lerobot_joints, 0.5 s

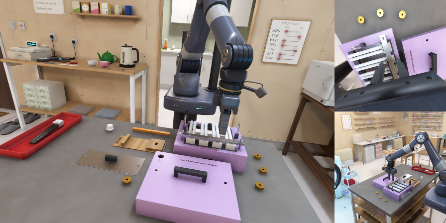R joints -20 42 79 0 59 -70, 524 170 1014, 0 0 -100, 100 1 0, 34. Torso joints 591. Base. Camera 1094 84 1290, -91 -16 -39, -20 98 6
{"j1.pos": -20.1, "j2.pos": 42.1, "j3.pos": 78.9, "j4.pos": -0.1, "j5.pos": 59.3, "j6.pos": -70.4, "grip.pos": 31, "t1.pos": 590.7, "forward.pos": 0.0, "left.pos": 0.0, "turn_left.pos": 0.0}

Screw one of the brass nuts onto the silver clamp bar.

{"j1.pos": -31.8, "j2.pos": 51.8, "j3.pos": 65.7, "j4.pos": 0.1, "j5.pos": 62.9, "j6.pos": -58.8, "grip.pos": 31, "t1.pos": 590.7, "forward.pos": 0.0, "left.pos": 0.0, "turn_left.pos": 0.0}
